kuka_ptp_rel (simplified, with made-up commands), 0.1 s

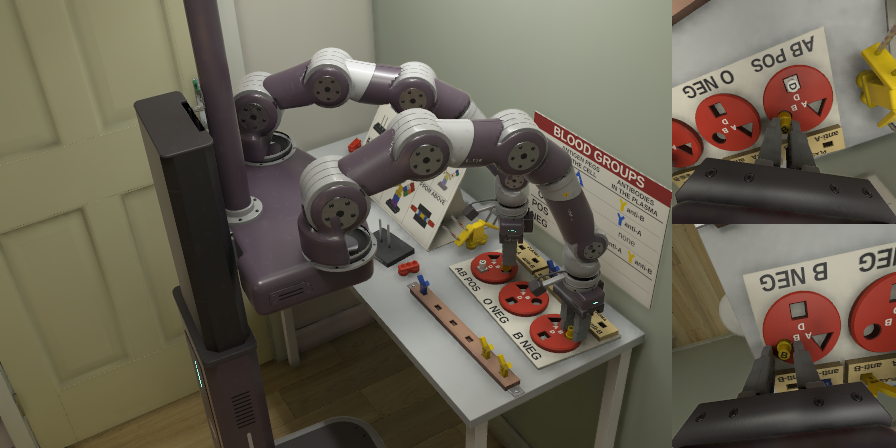R joints 14 64 22 68 0 25 -12, 500 -301 40, 0 0 -100, 2 100 0, 28. L joints -30 70 18 52 -1 39 -1, 504 -65 59, 1 0 -100, 52 85 1, 13. Torso joints 806. Base. Camera -316 -1201 1164, 28 76 -58, 91 -40 -8

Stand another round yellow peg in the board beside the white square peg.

L: PTP_REL {A1 0.00, A2 0.21, A3 -0.01, A4 -0.12, A5 0.00, A6 -0.08, A7 0.01}
L: GRIP(8.9)
